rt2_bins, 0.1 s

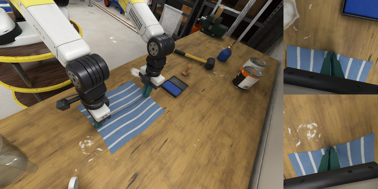R 763 -45 14, 0 0 -100, -100 6 0, 3. L 780 221 14, 0 0 -100, 100 -6 0, 5. Camera 993 -156 494, -35 56 -75, 71 68 17

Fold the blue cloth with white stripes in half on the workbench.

0 128 128 128 128 128 128 250 128 128 129 128 128 128 254
